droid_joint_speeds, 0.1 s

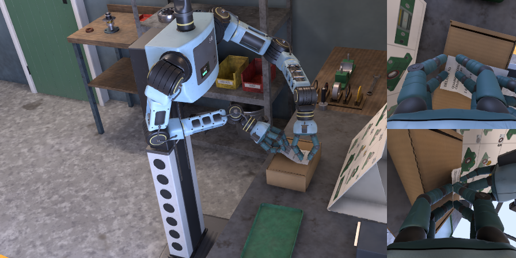R joints -28 -5 -41 111 -66 -50 56, 395 -21 103, 86 -6 -51, 51 -4 86, 0, tips 18 -3 130, 19 8 130, -19 9 129, -19 -3 129. L joints 56 19 -79 83 66 -61 69, 483 -41 94, 10 -40 -91, -98 -17 -3, 14, tips 18 15 131, 19 -15 131, -19 -15 131, -19 15 131. Torso joints 842. Base. Camera 762 -1393 1160, -39 74 -55, 91 39 -13

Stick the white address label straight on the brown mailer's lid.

[0.00, 0.00, 0.00, 0.00, 0.00, 0.00, 0.00, 1.00, 0.000, -0.036, 0.010, 0.000, 0.056, 0.020, 0.000, 0.045, 0.015, 0.000, -0.051, 0.020, 0.00, 0.00, 0.00, 0.00, 0.00, 0.00, 0.00, 0.88, 0.000, 0.000, 0.000, 0.000, 0.000, 0.000, 0.000, 0.000, 0.000, 0.000, 0.000, 0.000, 0.000, 0.000, 0.000, 0.00]
